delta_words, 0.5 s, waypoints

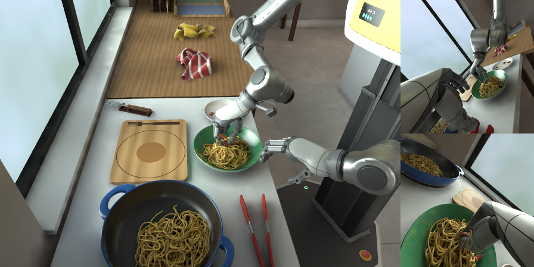R 91 641 704, 0 100 0, -99 -1 -15, 3, tips 16 37 134, 17 64 135, 7 48 72, -11 45 66. L 215 548 511, -32 90 28, 67 43 -60, 69, tips 12 -8 134, 25 -94 135, 6 -94 135, -12 -94 131. Base. Camera 705, 1 65 76, 100 -2 0

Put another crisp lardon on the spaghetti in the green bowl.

R down 2 away 1 tipaway 0 open 13t499492501i498510501m500500506r500498505 L right 0 tipaway 0t500500500i500499500m500500500r500500500 B500500500
